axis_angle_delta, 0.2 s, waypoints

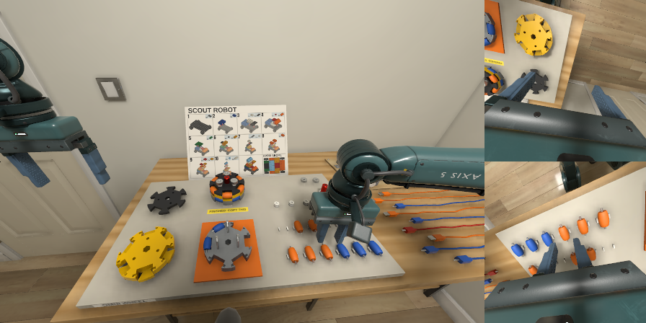R 332 -227 73, -1 -4 -100, 14 99 -4, 32. L 402 322 221, 0 0 -100, 0 100 0, 110. Base. Head -4 32. Camera 119 -6 426, 84 -6 -53, -7 -100 0

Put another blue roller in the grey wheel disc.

right position: -1.3 -4.1 -0.6; rotation: 0.25 -0.14 0.96 7.7
left position: 0.0 0.0 0.1; rotation: 0.97 -0.24 -0.04 0.1
base: -0.1 0.0 0.0
head: 0.1 0.2
